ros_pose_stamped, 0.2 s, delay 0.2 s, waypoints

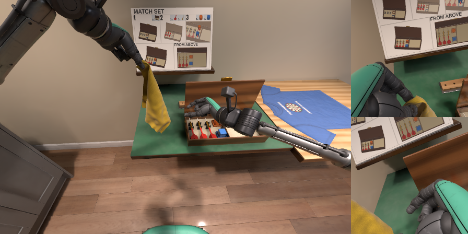R 512 -56 178, 22 84 -49, 97 -25 1, 21, tips 15 22 124, 15 72 125, 7 43 74, -10 40 66, -21 39 60. L 539 105 352, 11 -46 -88, -97 -23 0, 0, tips 13 -42 124, 16 -54 126, 7 -45 63, -10 -43 56, -22 -42 51. Base. Head 0 39. Camera 126 -1 512, 72 0 -69, -1 -100 0
right_pose: {position: {x: 0.5118, y: -0.0557, z: 0.1779}, orientation: {x: -0.680, y: -0.532, z: -0.401, w: 0.306}}
right_gripper: {position: 0.0206}
right_thumb: {thumb_x: 0.0149, thumb_y: 0.0220, thumb_z: 0.1245}
right_index: {index_x: 0.0149, index_y: 0.0717, index_z: 0.1251}
right_middle: {middle_x: 0.0065, middle_y: 0.0435, middle_z: 0.0739}
right_ring: {ring_x: -0.0098, ring_y: 0.0400, ring_z: 0.0659}
right_little: {little_x: -0.0215, little_y: 0.0391, little_z: 0.0598}
left_pose: {position: {x: 0.5386, y: 0.1055, z: 0.3523}, orientation: {x: 0.760, y: -0.603, z: 0.191, w: 0.151}}
left_gripper: {position: 0.0000}
left_thumb: {thumb_x: 0.0128, thumb_y: -0.0419, thumb_z: 0.1242}
left_index: {index_x: 0.0163, index_y: -0.0535, index_z: 0.1259}
left_middle: {middle_x: 0.0065, middle_y: -0.0449, middle_z: 0.0629}
left_ring: {ring_x: -0.0100, ring_y: -0.0429, ring_z: 0.0559}
left_little: {little_x: -0.0218, little_y: -0.0416, little_z: 0.0506}
base: {forward: 0.0000, left: 0.0000, turn_left: 0.000}
head: {pan: -0.006, tilt: 0.674}

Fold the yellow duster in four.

right_pose: {position: {x: 0.5117, y: -0.0555, z: 0.1788}, orientation: {x: -0.682, y: -0.532, z: -0.399, w: 0.305}}
right_gripper: {position: 0.0208}
right_thumb: {thumb_x: 0.0148, thumb_y: 0.0219, thumb_z: 0.1243}
right_index: {index_x: 0.0145, index_y: 0.0717, index_z: 0.1253}
right_ring: {ring_x: -0.0098, ring_y: 0.0399, ring_z: 0.0659}
right_little: {little_x: -0.0212, little_y: 0.0393, little_z: 0.0600}
left_pose: {position: {x: 0.5388, y: 0.1060, z: 0.3522}, orientation: {x: 0.760, y: -0.603, z: 0.191, w: 0.151}}
left_gripper: {position: 0.0001}
left_thumb: {thumb_x: 0.0176, thumb_y: -0.0638, thumb_z: 0.1150}
left_index: {index_x: 0.0209, index_y: -0.0308, index_z: 0.1151}
left_middle: {middle_x: 0.0065, middle_y: -0.0445, middle_z: 0.0634}
left_ring: {ring_x: -0.0104, ring_y: -0.0426, ring_z: 0.0561}
left_little: {little_x: -0.0213, little_y: -0.0412, little_z: 0.0512}
base: {forward: 0.0002, left: -0.0005, turn_left: 0.000}
